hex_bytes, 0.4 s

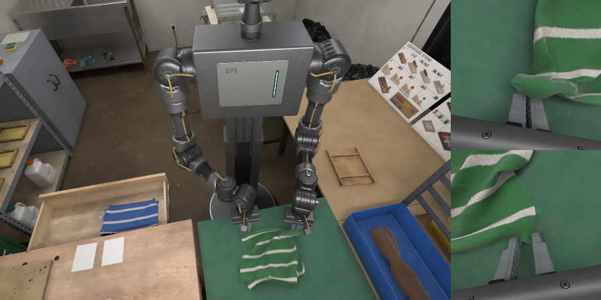R 48 1010 391, 3 98 -20, -99 0 -13, 19. L 254 1010 385, -2 99 -15, -99 0 16, 3. Base. Camera 1864, -3 77 63, 100 4 0

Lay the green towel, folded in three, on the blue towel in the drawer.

80379B801807802802F32800800800800800800F24800800800
